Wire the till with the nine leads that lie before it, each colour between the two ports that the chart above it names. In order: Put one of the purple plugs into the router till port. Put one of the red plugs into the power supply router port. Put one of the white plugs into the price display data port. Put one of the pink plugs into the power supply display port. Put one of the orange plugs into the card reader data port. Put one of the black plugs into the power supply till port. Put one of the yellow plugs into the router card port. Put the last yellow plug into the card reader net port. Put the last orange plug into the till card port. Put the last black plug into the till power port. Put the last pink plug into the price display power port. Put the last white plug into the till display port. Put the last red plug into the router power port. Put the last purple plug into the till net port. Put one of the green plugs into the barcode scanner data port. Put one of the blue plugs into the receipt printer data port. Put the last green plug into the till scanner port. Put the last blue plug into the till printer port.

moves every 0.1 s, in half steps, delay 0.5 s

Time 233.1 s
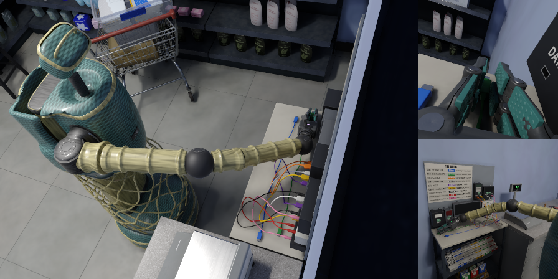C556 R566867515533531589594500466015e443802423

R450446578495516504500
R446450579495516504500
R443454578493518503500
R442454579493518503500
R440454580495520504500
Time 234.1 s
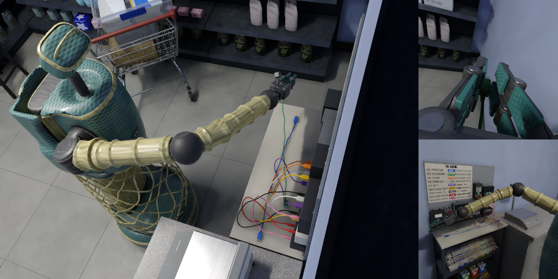C556 R538834553555541573580500440015e438768421

R433460574495530502500
R431462571497532503500
R435466560499536503500
R442472546499538503500
R453484522500540500500
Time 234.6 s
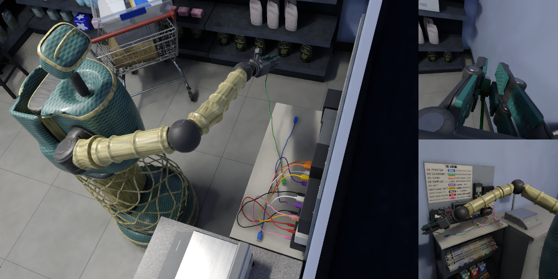C556 R523824571567545559566500425015e437761433

R464496494499540498500e496498550
R482512460500538496500e510526517
R500524432502538495500e510524498
R515532412502536495500e507514486
R522536402499532494500
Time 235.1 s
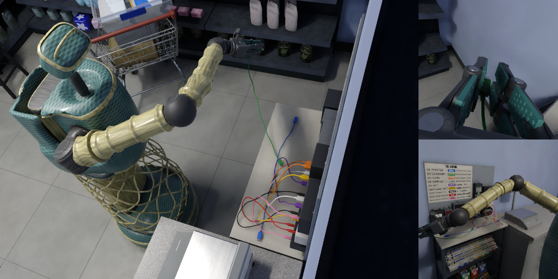C556 R506816585582547533538500407015e434752453

R529540399499526494500
R532542397500524496500
R537540398498522496500
R536538400498518495500
R537540402498516496500
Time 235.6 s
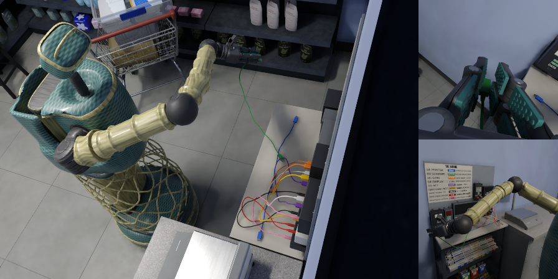C556 R506822567590543505506500400015e436757451

R539540403500516496500
R541540402500516496500e502516462
R539538407498514496500
R542538408498514496500
R544538408498514496500
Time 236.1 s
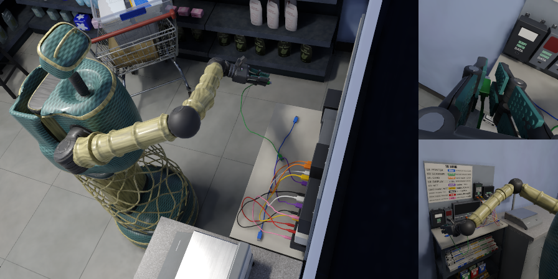C556 R515833540591539488487499401015e438761439

R549538410498512496500
R551538415498512496500
R556532426498512496500
R559526442498510496500
R551518468
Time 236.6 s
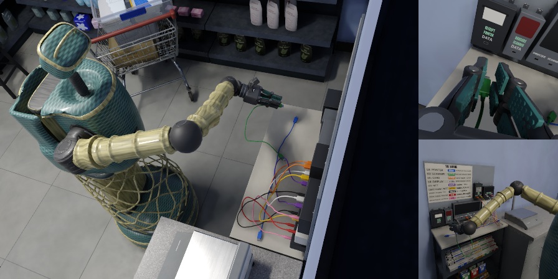C556 R527843514590535475474500403015e439767427

R540508491499502498500
R521502502
hold
hold
hold
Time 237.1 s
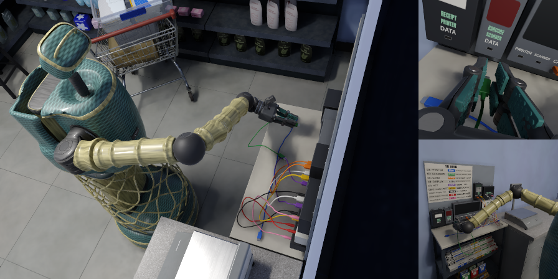C556 R543852496589532467465499406015e440775422

hold
hold
hold
hold
R526496490e500496504
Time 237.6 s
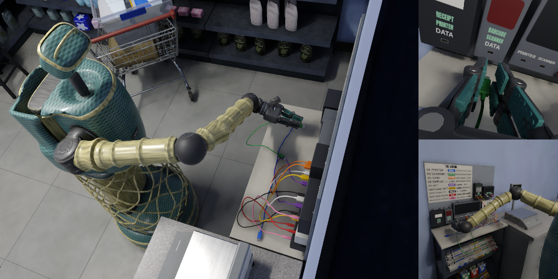C556 R545852496589531466465499406015e441776424

R552492479
R559492475
R552496479
R541498484
R530498489
R521500493
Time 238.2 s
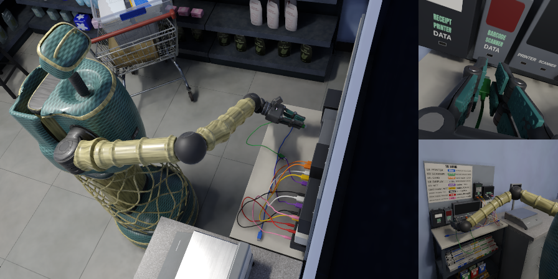C556 R553851493588532466464499407015e441776424

R515500495
R510500498
R510500498
R509500496
hold
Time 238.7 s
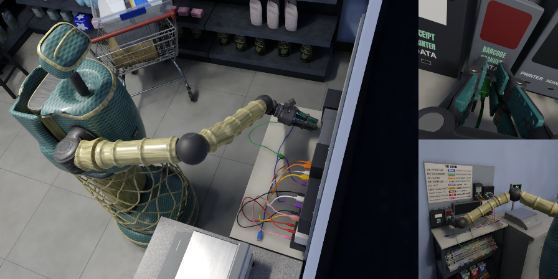C556 R562851489589532466464499407015e441780425

hold
R511500495
R515500495
R519500494
R523500492
hold
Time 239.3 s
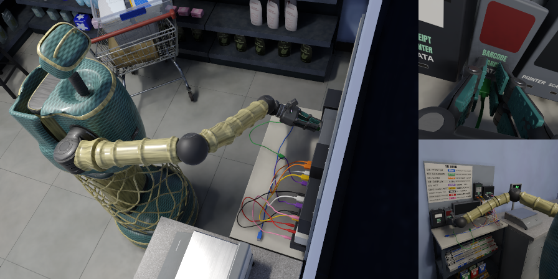C556 R563851489589532466465499406015e442780425

R515500493
R515500493500500496500
hold
R513500494
R505500498
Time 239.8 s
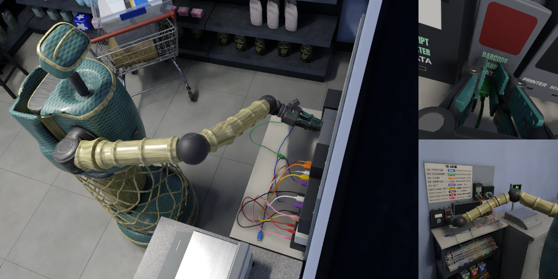C556 R564851489588533466464499407015e442781426

R498500501
R496500502
hold
hold
R498498501501500502510
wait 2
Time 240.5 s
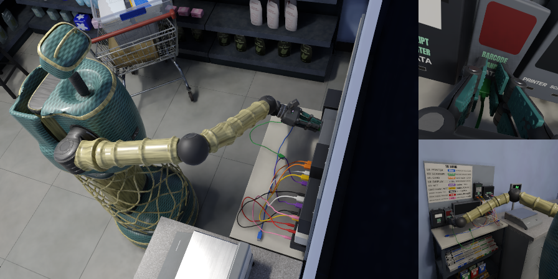C556 R564851489589531466464500407015e442781426

hold
hold
hold
R474494510501498502500
R448490521502492504500
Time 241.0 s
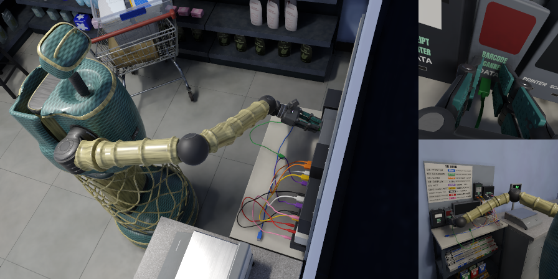C556 R564851489589532466465500407025e442781425

R443488524502482510500
R448492521504474518500
R454494519505470522500
R453496522505468522500
R451494522503468521500e476460452
R449494523502466519500e477462458
R450494525501464517500
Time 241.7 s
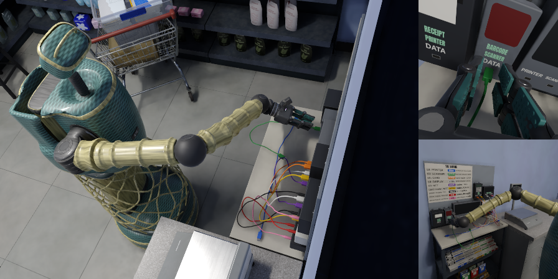C556 R554849493589537475474499404025e439774417

R448496526499464518500
R447496524498464514500
R446498527499462512500
R445500529500462509500
R445500529500462504500
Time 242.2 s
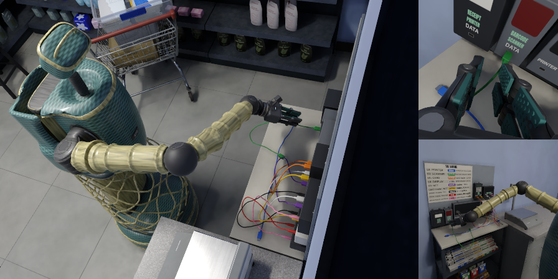C556 R540848499585553503504499400025e432764404

R447506533503462501500
R456512533504460498500
R493518519504460494500
R532522503507462492500
R550522495509464491500
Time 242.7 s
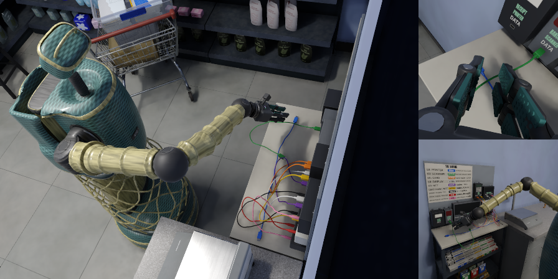C556 R526847506573562529537499407025e427757397

R551516492513466490500
R548512489514466487500
R549512487516466486500
R549514487517466488500
R547514487517468490500
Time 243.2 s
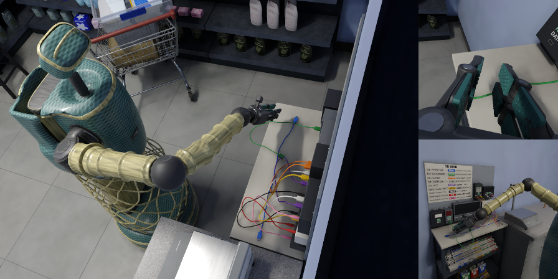C556 R524851511561557555567499426025e427763392

R542516490518470492500
R533518490518474492500
R518514492511486495500
R505504498504496498500
hold
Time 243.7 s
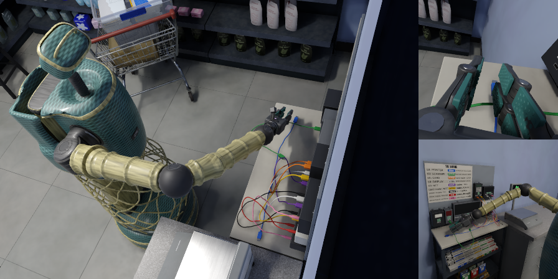C556 R537855508545542579587500451025e431776392

hold
hold
R511520515500510500496
R520534528500516500500
R513538525500512500500
